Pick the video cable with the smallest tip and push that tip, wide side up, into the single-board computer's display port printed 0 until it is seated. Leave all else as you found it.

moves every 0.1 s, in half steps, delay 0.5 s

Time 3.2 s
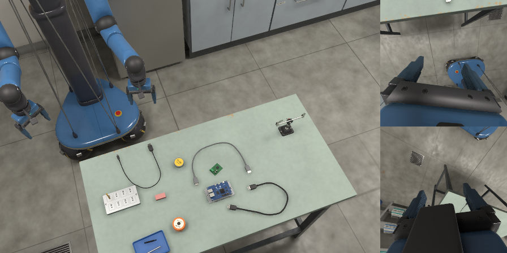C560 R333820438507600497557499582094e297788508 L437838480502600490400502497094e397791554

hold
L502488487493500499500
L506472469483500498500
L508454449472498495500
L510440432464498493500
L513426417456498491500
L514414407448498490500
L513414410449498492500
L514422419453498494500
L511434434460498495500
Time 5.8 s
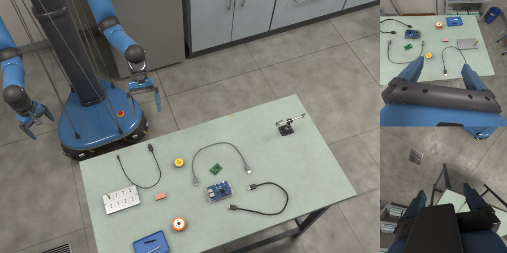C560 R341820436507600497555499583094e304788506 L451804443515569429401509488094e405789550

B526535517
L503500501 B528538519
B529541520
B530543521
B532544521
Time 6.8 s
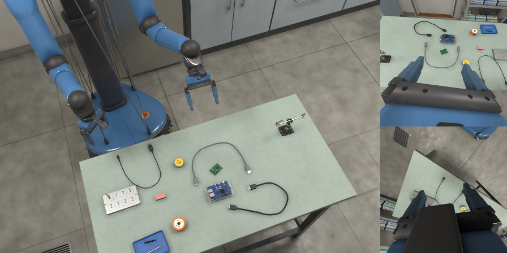C560 R406820430507600498544499590094e360788494 L514804451524569431403509475094e454789551

B534548523
B534548523
B534547523
B533546522
B532544522
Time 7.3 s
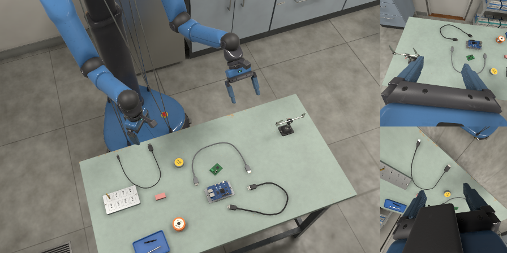C560 R451820431507600499536499593094e399788490 L557804461530569434406509467094e487789556

R498498501 B531543521
B529541520
B527538518
B526535517
B524533516
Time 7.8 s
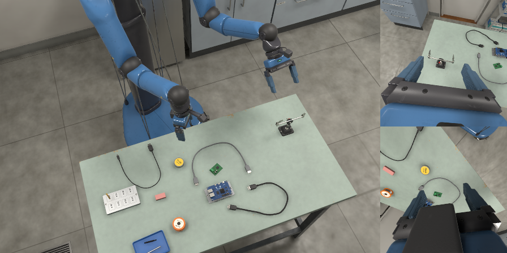C560 R494820435507600499528499596094e437788490 L597804474535569436409509459094e520789563

B521530514
B519526513
B517522511
B514519510
B511516508
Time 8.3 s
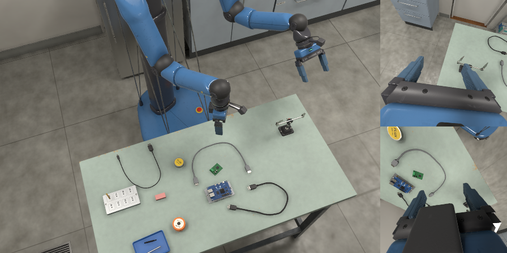C560 R529820441507600500521499598094e468788492 L629804488540569439412509453094e545789570

B509512506
B506508503
hold
hold
hold
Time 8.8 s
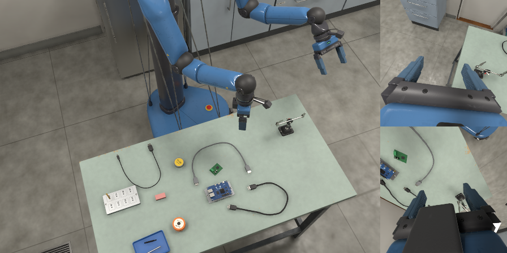C560 R549820446507600500517499599094e486788494 L647804497542569441414509449094e560789576

hold
hold
hold
R498500501500500500460
R476506495498504504460
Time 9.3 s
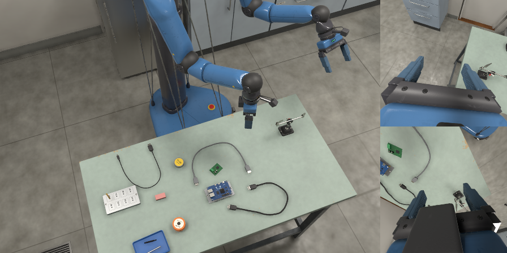C560 R551820447507600500516499599094e489788495 L649804498543569441415509449094e562789576

R448512490496510505460
R422516484492516507460
R402522482490520510463
R387526479488522511500
R378528475487524510500
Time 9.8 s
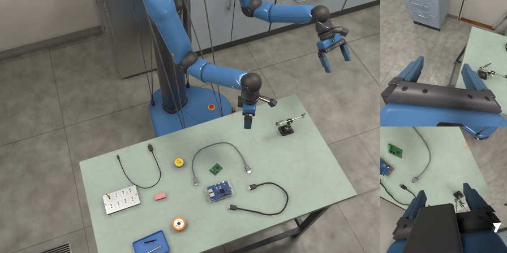C560 R550821446506600499518500598088e488788495 L649804498543569441415509449094e562789576

R373528475485526511500
R373530475484526512500
R373530475485524511500
R372528476485524511500
R373528475486524508500
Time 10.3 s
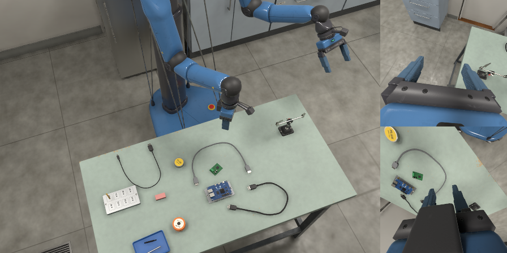C560 R522827441497599489536511593036e473794503 L649804498543569441415509449094e562789576

R373530475488526507500
R373530478492526507500
R375530479498526505500
R375530479504526502500
R374530480508526502500
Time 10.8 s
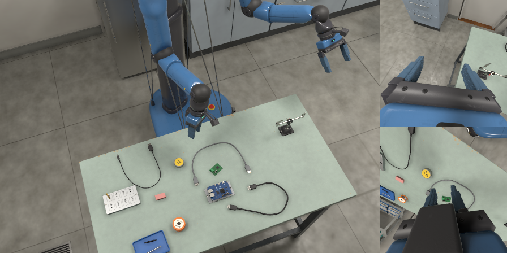C560 R487835434485597479555526580036e460796516 L649804498543569441415509449094e562789576

R376530483519528501500
R377530485529528498500
R376530487537530497500
R379528488545530498500
R396522490543526499500
